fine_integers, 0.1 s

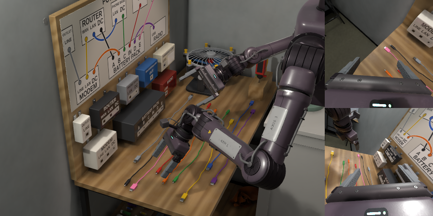R 506 -37 254, 57 76 -30, 72 -30 62, 110. L 487 266 126, 44 37 -82, 65 -76 0, 110. Base. Camera -75 1396 1085, 38 -78 -50, -90 -43 -1
50566,-3729,25389,-16639,-17716,-17773,11000,48682,26627,12608,-26396,-9691,-8382,11000,0,0,0

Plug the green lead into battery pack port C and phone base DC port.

49605,-8618,21475,-19793,-15396,-16166,11000,48679,26617,12602,-26401,-9702,-8383,11000,-1,-5,1
